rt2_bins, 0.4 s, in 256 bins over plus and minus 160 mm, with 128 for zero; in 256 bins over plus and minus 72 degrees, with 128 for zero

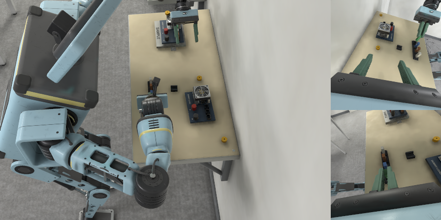R 371 40 65, 0 78 -63, 100 0 0, 9. L 533 273 119, 4 -81 -58, -100 -5 0, 68. Base. Camera 386 -881 1272, 2 57 -82, 100 -8 -3

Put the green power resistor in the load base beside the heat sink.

0 160 125 178 128 128 129 255 128 128 128 128 128 128 97 128 128 128
